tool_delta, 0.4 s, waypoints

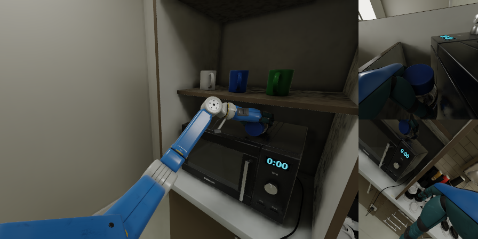R 317 279 120, 0 100 0, 67 0 74, 96, tips 15 -12 123, 21 106 124, 4 106 125. L 331 202 576, 71 51 48, -68 36 64, 71, tips 14 -1 125, 22 -87 126, 5 -87 125. Base. Head 42 17. Camera 542, 0 30 95, 100 0 0

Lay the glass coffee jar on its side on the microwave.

R500499500 L502503507500499500485t500456495i499533495m500516497 B500500500
